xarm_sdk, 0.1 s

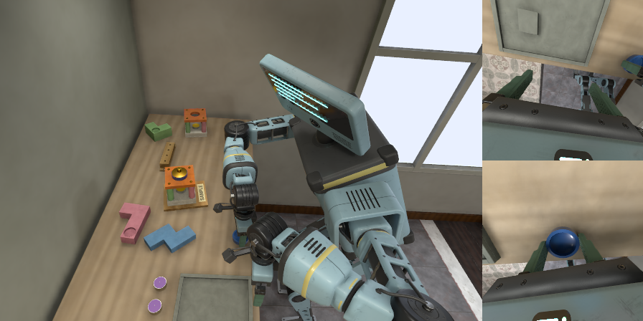R 384 120 845, 1 0 -100, 9 -100 0, 59. L 357 350 970, 0 0 -100, -10 -100 0, 110. Base. Camera 470 746 1717, -8 -76 -64, -100 4 7
right.set_servo_cartesian([384.5, 119.6, 845.0, -179.8, -0.3, 5.4])
right.set_gripper_position(457)
left.set_servo_cartesian([356.7, 350.5, 970.2, -179.8, -0.1, -5.5])
left.set_gripper_position(850)
base.move(0.0, 0.0, 0.0)

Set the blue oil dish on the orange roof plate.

right.set_servo_cartesian([384.9, 118.2, 855.0, -179.8, -0.3, 5.5])
right.set_gripper_position(415)
